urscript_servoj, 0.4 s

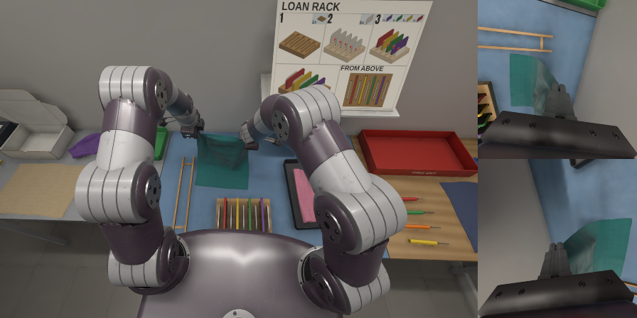R joints -28 27 35 88 -91 14 25, 533 -2 1015, 54 1 -84, -84 0 -54, 2. L joints 4 26 33 85 3 20 -97, 535 218 1019, 28 0 -96, 96 0 28, 2. Torso joints 812. Base. Head 5 57. Camera 14 7 1675, 54 4 -84, 8 -100 0
servoj([-0.4868, 0.4764, 0.6060, 1.5364, -1.5817, 0.2508, 0.4299]) # right
rq_move(250) # right
servoj([0.0678, 0.4495, 0.5723, 1.4841, 0.0486, 0.3547, -1.6851]) # left
rq_move(248) # left
set_torso([0.812])
set_base([0.000, 0.000, 0.0000])
set_head([0.0795, 0.9983])

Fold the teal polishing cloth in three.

servoj([-0.4831, 0.4743, 0.6410, 1.4992, -1.6160, 0.2559, 0.4597]) # right
rq_move(255) # right
servoj([0.0661, 0.4635, 0.5753, 1.4723, 0.0493, 0.3348, -1.6851]) # left
rq_move(253) # left
set_base([0.000, 0.000, -0.0001])
set_head([0.0815, 0.9981])
